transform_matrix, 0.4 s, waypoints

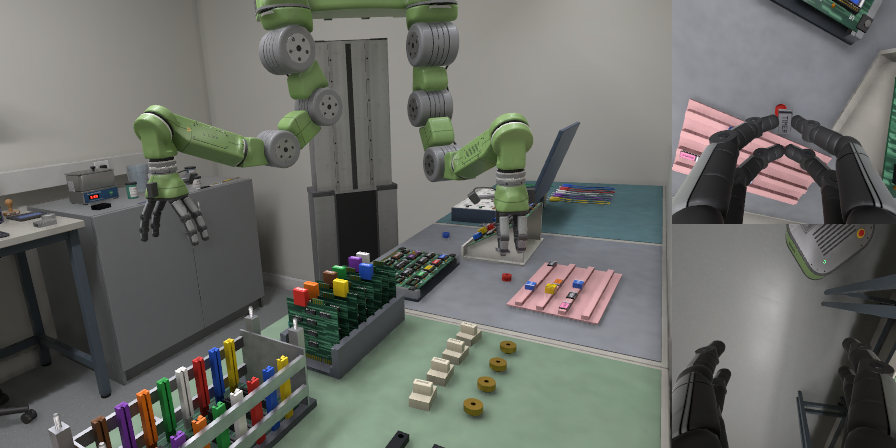R 228 -519 140, 0 0 -100, 57 82 0, 126, tips 18 -74 147, 18 74 147, -18 74 147, -18 -74 147. L 439 228 78, -2 6 -100, -91 41 5, 12, tips 18 14 146, 18 -13 146, -18 -7 144, -18 8 144. Base. Camera 1348 -353 425, -95 19 -26, 21 98 -6
right matrix: -0.821 0.572 -0.004 0.228 0.572 0.821 0.002 -0.519 0.004 -0.001 -1.000 0.140; gripper: 0.126; thumb: 0.018 -0.074 0.147; index: 0.018 0.074 0.147; middle: -0.018 0.074 0.147; ring: -0.018 -0.074 0.147
left matrix: -0.416 -0.909 -0.025 0.439 -0.909 0.414 0.055 0.228 -0.040 0.046 -0.998 0.078; gripper: 0.012; thumb: 0.018 0.014 0.146; index: 0.018 -0.013 0.146; middle: -0.018 -0.007 0.144; ring: -0.018 0.008 0.144
base: 0.000 0.000 0.000

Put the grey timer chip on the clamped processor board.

right matrix: -0.821 0.571 -0.004 0.228 0.571 0.821 0.001 -0.519 0.004 -0.001 -1.000 0.140
left matrix: -0.943 -0.331 0.042 0.414 -0.333 0.942 -0.034 0.139 -0.028 -0.046 -0.999 0.078; gripper: 0.000; thumb: 0.018 0.010 0.145; index: 0.018 -0.007 0.144; middle: -0.018 -0.005 0.144; ring: -0.018 0.007 0.145
